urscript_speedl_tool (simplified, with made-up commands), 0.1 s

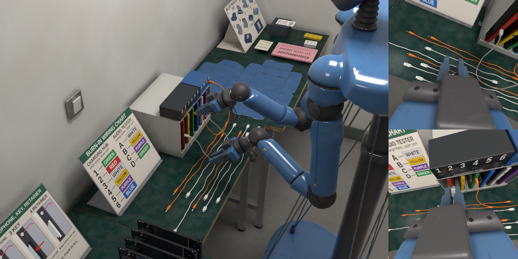R 18 1152 1592, -69 64 32, 42 0 91, 12. L 71 1266 1417, -74 65 17, 22 0 98, 20. Base. Camera 1395, 0 62 79, 100 1 0

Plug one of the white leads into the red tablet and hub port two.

right: speedl(in_tool([0.055, 0.000, 0.077, 0.00, 0.00, 0.00]), a=5)
right: rq_move(255)
left: speedl(in_tool([-0.003, 0.003, 0.005, 0.00, 0.00, 0.00]), a=5)
left: rq_move(199)
set_base([0.000, 0.000, 0.00])
